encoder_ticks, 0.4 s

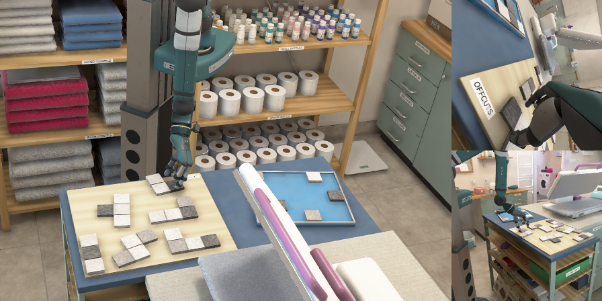R joints 68 51 136 -51 -40, 206 -397 903, -27 -36 -89, 79 -61 0, 37, tips 15 11 124, 16 83 125, 6 44 74. Torso joints 784. Base. Camera 908 -1768 2099, -30 77 -57, 90 42 10
2826,2627,3591,1467,1597,37,15,11,124,16,83,125,6,44,74,784,0,0,2048

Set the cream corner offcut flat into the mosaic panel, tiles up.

2874,2589,3562,1610,1891,38,15,11,124,15,83,125,6,44,73,784,0,0,2048
